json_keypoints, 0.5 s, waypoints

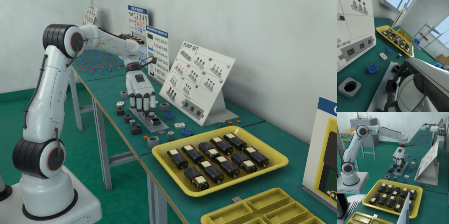R 557 134 22, -1 1 -100, -28 -96 -1, 24, tips 24 35 155, 24 98 156, 9 62 104, -14 58 88, -30 56 80. Base. Camera -145 -846 585, 59 69 -42, 76 -65 -2
{"arm": {"points": [558.2, 132.4, 142.1, 562.7, 155.0, 22.2, 550.4, 112.8, 21.9], "thumb": [23.8, 34.7, 154.7], "index": [23.6, 98.4, 156.3], "middle": [9.0, 61.5, 104.2], "ring": [-14.0, 57.6, 88.2], "little": [-30.2, 55.6, 79.6]}, "base": [0.0, 0.0, 0.000]}

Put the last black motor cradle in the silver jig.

{"arm": {"points": [558.4, 132.3, 142.2, 561.7, 150.9, 22.4, 551.7, 116.7, 22.1], "thumb": [23.8, 40.7, 154.7], "index": [24.7, 92.4, 156.4], "middle": [9.0, 61.5, 104.7], "ring": [-14.0, 56.8, 93.4], "little": [-30.4, 55.6, 84.4]}, "base": [0.0, -0.2, 0.000]}
